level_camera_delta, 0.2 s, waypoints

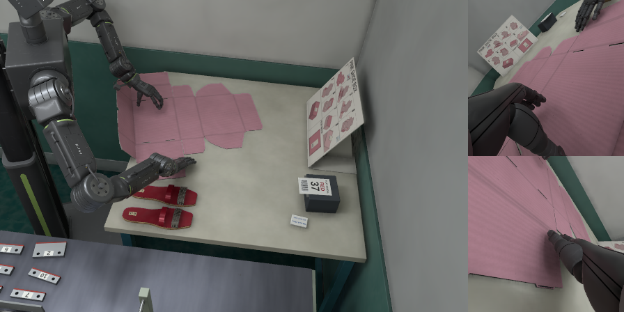R -136 1261 1115, 21 98 -1, 30 -6 95, 25, tips 46 87 62, 22 121 81, 3 129 85, -15 122 82, -34 103 71. L -299 1211 1478, 10 99 -3, -96 11 24, 81, tips 13 11 103, 17 -88 105, 3 -90 105, -11 -90 102, -24 -88 86. Base. Camera 2045, 4 71 70, 100 -6 0

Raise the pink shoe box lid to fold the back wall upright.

R488498497500503500499t500500501i501500500m501500501r500500500l500500500 L499499500500501500500t499501500i500499499m500500500 B500500500
